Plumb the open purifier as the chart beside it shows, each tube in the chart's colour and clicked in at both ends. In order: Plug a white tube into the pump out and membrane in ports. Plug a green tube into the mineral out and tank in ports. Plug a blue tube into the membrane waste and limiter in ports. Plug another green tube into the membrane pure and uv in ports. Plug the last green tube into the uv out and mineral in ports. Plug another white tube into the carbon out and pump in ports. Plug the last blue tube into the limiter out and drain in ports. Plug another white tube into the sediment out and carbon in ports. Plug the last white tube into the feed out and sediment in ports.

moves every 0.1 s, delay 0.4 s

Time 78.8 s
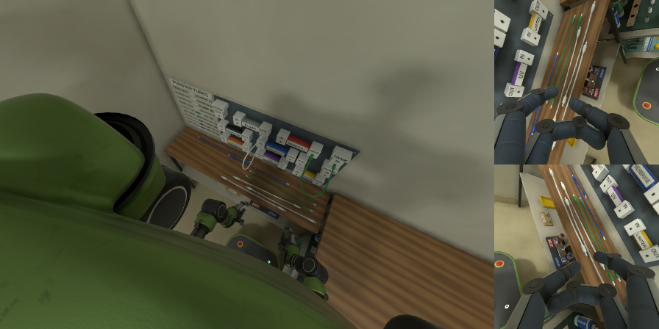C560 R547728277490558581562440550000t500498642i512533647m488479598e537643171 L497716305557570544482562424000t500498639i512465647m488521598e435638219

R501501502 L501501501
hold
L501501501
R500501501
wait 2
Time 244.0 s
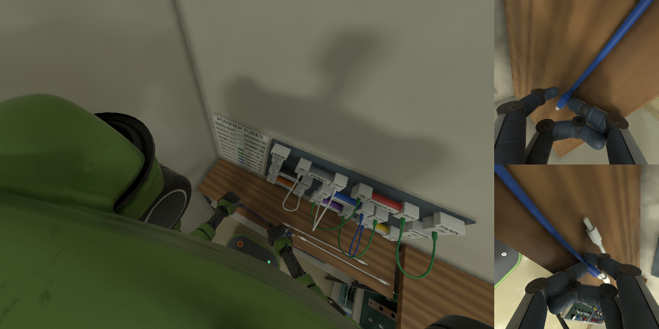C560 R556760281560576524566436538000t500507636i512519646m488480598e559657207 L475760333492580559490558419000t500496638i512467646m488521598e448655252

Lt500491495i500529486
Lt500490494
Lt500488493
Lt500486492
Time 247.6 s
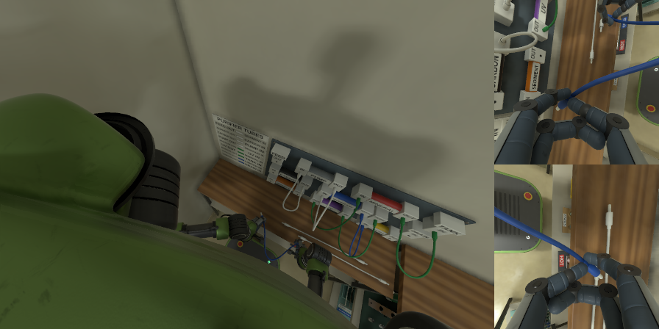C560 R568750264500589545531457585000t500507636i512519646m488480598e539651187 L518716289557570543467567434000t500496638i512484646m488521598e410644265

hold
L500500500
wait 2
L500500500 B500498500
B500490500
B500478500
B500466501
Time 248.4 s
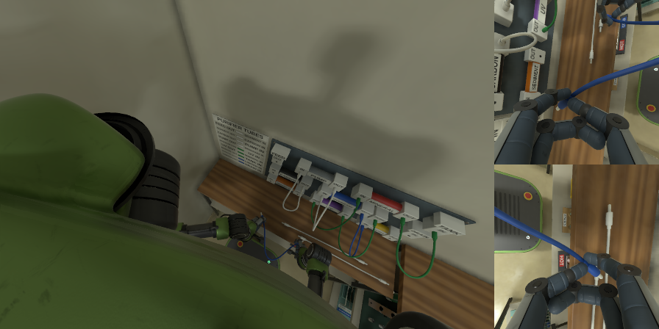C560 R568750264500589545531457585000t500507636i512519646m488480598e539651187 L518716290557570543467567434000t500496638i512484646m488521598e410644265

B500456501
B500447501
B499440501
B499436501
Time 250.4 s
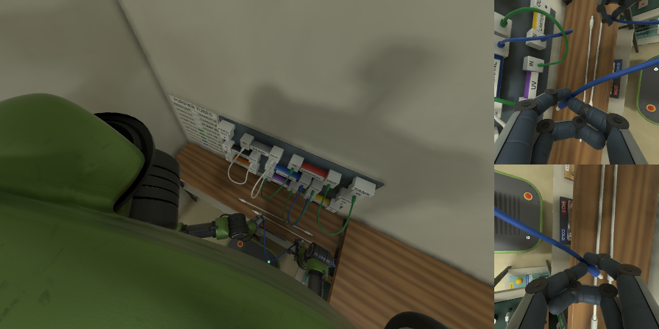C561 R568750264500589545531457585000t500507636i512519646m488480598e540651186 L518716289557570543467567434000t500496638i512484646m488521598e410644264

R511504512504492504500 L520492488502505495500
R518504520506488507500 L533488482503509492500
R523503524507485509500 L543486478504511490500
R527498526509483511500 L553486477504513489500
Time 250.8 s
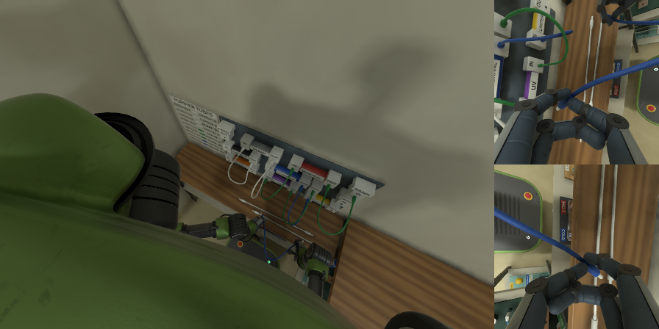C560 R568750264499589546531457585000t500507636i512519646m488480598e538651188 L518716289557570543467567434000t500496638i512484646m488521598e409644266

R530493524510483511500 L559486476504514489500
R531488518511483512500 L564488478503514490500
R531483511512484511500 L566489481503515490500
R530480504513485511500 L567490485502515491500
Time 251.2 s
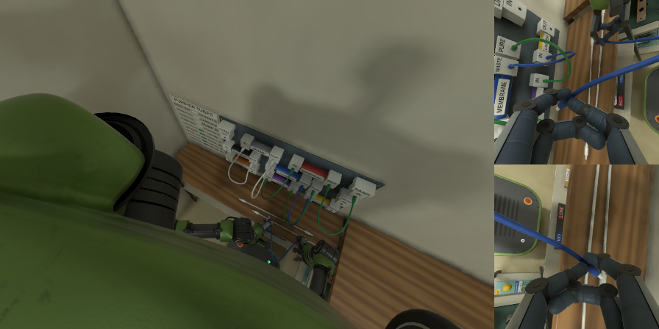C560 R574751271485585551523453585000t500507636i512519646m488480598e540654198 L531712283568562539467573440000t500496638i512484646m488521598e415647272

R529478498514486510500 L567491488501516492500
R528477494515486510500 L568491491500517492500
R527476491516487510500 L569491493500517493500
R527476490516487510500 L569490495499518493500
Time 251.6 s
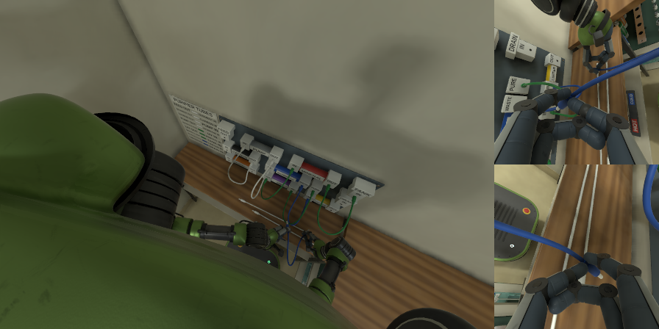C560 R582747276465575557514445582000t500507636i512519646m488480598e545657210 L551708277579553529466578448000t500496638i512484646m488521598e427653274

R526477490516488509500 L568490498499517493500
R525479494515489508500 L563490502499516494500
R524482499513491507500 L556491507499514495500
R522486508509493505500 L546492514499511496500
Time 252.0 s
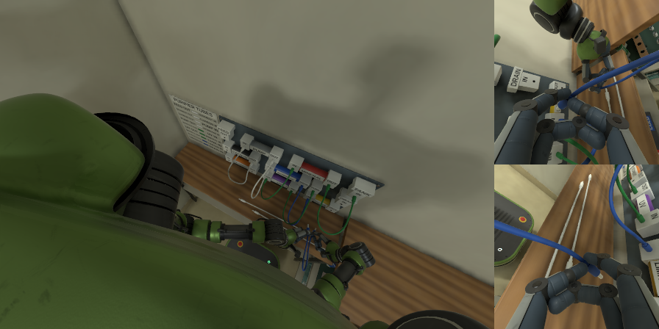C560 R591739274449560562510433573000t500507636i512519646m488480598e551658217 L573705274587547514464581454000t500496638i512484646m488521598e444657272

R521490516506495503500 L537494521499507497500
R519493524 L528496527
R518496529 L522497531
R517498531501500500500 L518498532
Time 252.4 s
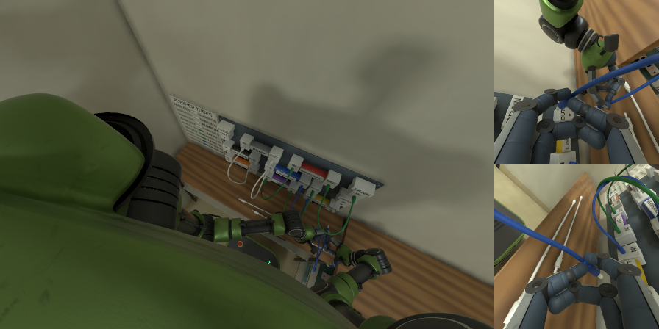C560 R598733273438546564509423564000t500507636i512519646m488480598e561658221 L591703275591542499462583459000t500496638i512484646m488521598e461658273

R517499531 L517499531
R515499528 L515499528
R512499524 L512499523
R507499515 L507499516
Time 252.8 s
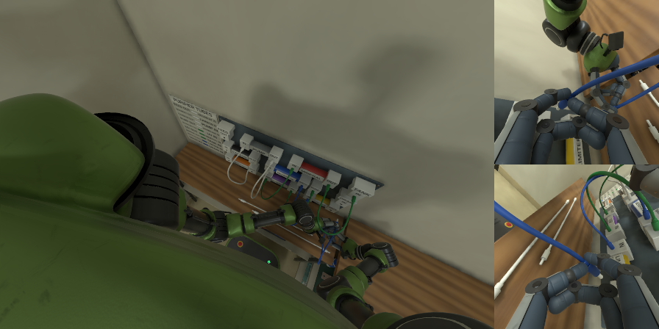C560 R604732281435543563508422562000t500507636i512519646m488480598e570656225 L600702284591540496462583460000t500496638i512484646m488521598e471657275

R503499508
hold
hold
hold
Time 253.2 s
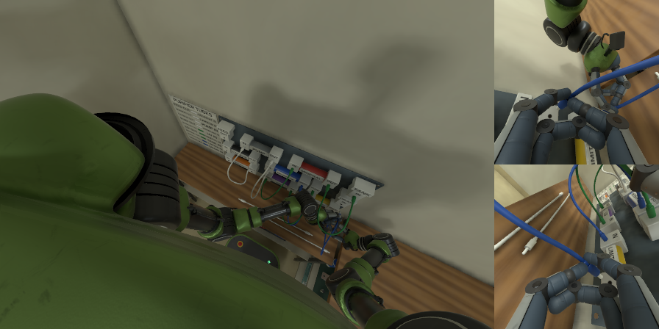C561 R608732289435543563508422562000t500507636i512519646m488480598e577655230 L604702292591540496462583460000t500496638i512484646m488521598e477656277

R499499500
hold
L498499500
R498498500
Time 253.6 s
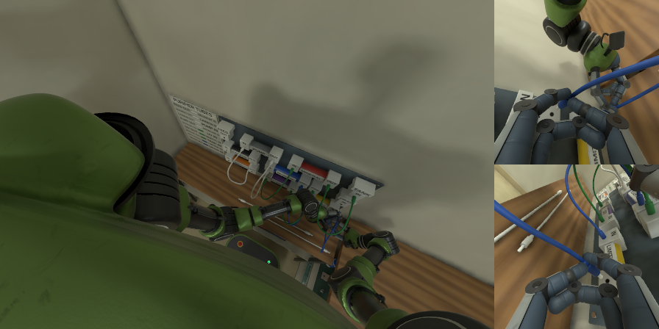C561 R609732290436543563508422561000t500507636i512519646m488480598e578654230 L604702293591540496462583460000t500496638i512484646m488521598e477656278

hold
L498499499
R498499500
hold
hold
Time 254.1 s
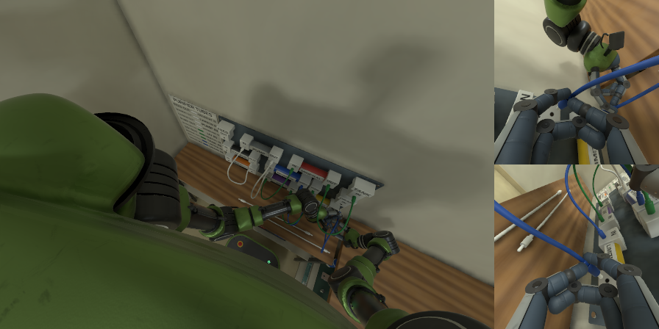C561 R609732290436543563508422562000t500507636i512519646m488480598e578654230 L604702293591540496462583460000t500496638i512484646m488521598e477656277

R500500505 L500500505501502499500
R501500509 L501500511502504499500
R503500513 L503500515502504499500
R504500513 L505500515502503499500
R505500513 L505500514
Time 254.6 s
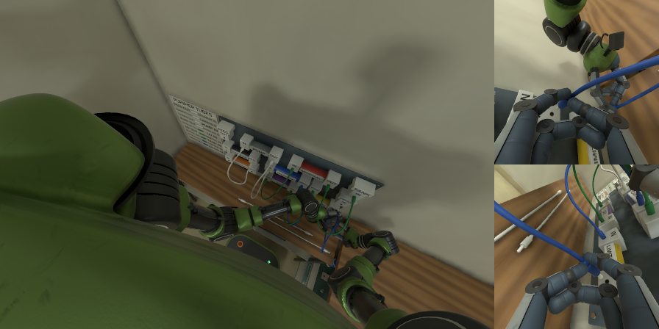C561 R609732291436543563508422562000t500507636i512519646m488480598e578654230 L604702293591540496462583460000t500496638i512484646m488521598e477656278

R505500511 L505500511
R503499507 L503499508
hold
R499499501
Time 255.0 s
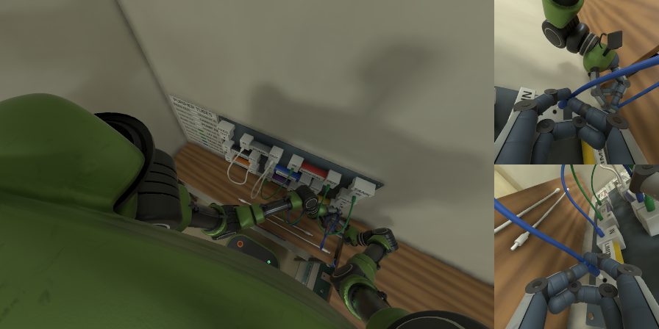C561 R610732294436543563508422562000t500507636i512519646m488480598e581653233 L605702297592540494461584463000t500496638i512484646m488521598e480655279

hold
hold
hold
R501499502 L501499502
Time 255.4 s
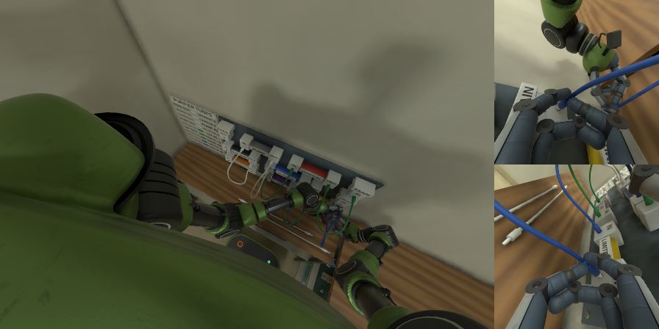C561 R611732296436543563508422561000t500507636i512519646m488480598e583652234 L607702299592539493461585464000t500496638i512484646m488521598e481655280

R503498505 L502498505
R504498508 L504498509
R506498511 L505498511
R507498514 L507498514t500495497
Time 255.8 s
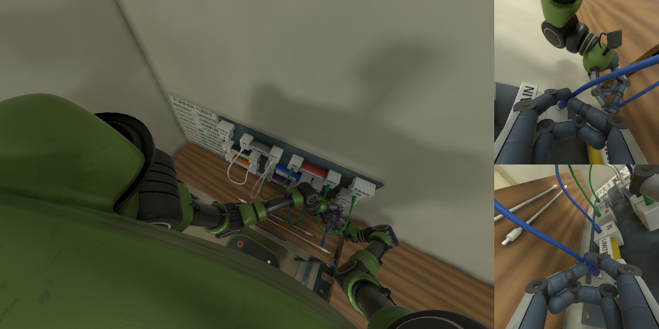C561 R611732297436543563508422562000t500507636i512519646m488480598e583652234 L607702299592539493461585464000t500496638i512484646m488521598e482655280

R509498517 L508498517t500492496
R509499517 L509499518t500489494
R510499518 L509499517t500483491
R510498517t500504499 L509498516t500479487
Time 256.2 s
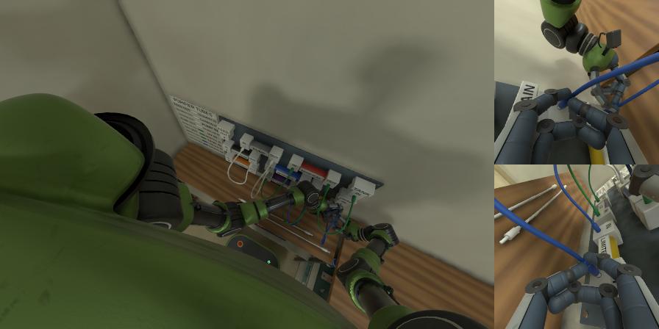C560 R613732300435543563508421561000t500506636i512518646m488480598e586651238 L608702302592540493461585464000t500497639i512484646m488521598e484654283

Rt500506499 L509498516t500474483
R509499516500501499500t500510497
Rt500515494
R506501512t500519490
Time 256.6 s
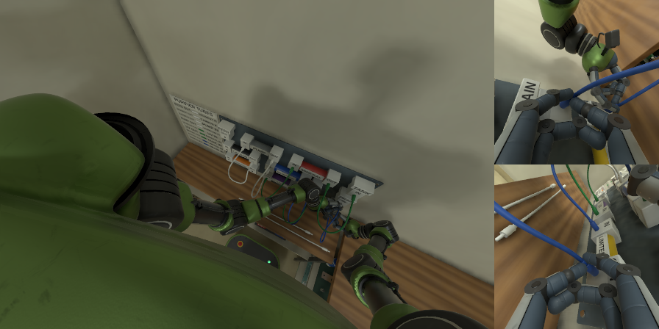C560 R614732303435542563508421561000t500505637i512516646m488479598e591649242 L610702306591540492460585465000t500499640i512487645m488521598e487653286

Rt500523486
R505501511 L507498511
R500501502 L502498504
R495501493 L498498496
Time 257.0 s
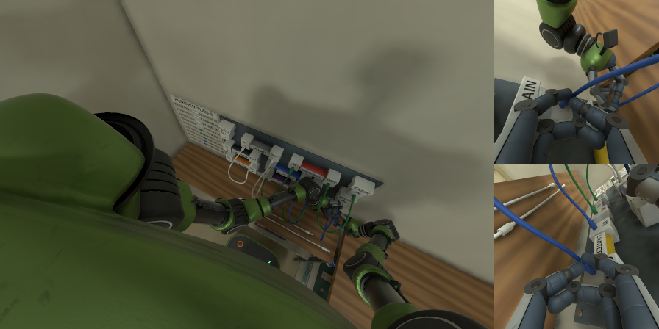C560 R615731303434542563508421561000t500503640i512515646m488479598e591649243 L610702306591540492460585465000t500497640i512485645m488521598e488653286

R493500492 L497498494
hold
R496499498 L498497499
R498498502 L499497501
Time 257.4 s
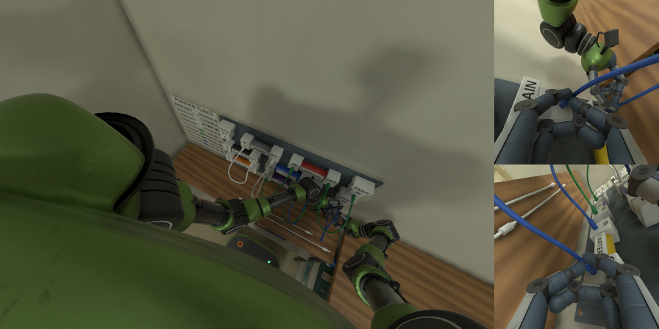C560 R614732301435543563508421561000t500506639i512518646m488480599e588650239 L609702304591540493460585464000t500496640i512484645m488520598e486653284

L500497502
hold
hold
R498499501
